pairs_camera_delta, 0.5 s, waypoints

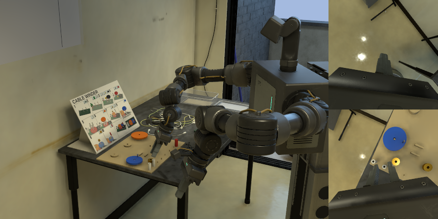R -49 203 1919, -42 88 24, -18 -34 92, 26. L 50 277 1353, -42 87 26, -12 -34 93, 0. Base. Camera 925, 0 -94 -34

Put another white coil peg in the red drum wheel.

R: position x=+0 y=+35 z=+13 rotation rx=-0.2 ry=-0.2 rz=+0.5 | L: position x=+0 y=-1 z=+1 | base forward=+0 left=+0 turn_left=+0.0
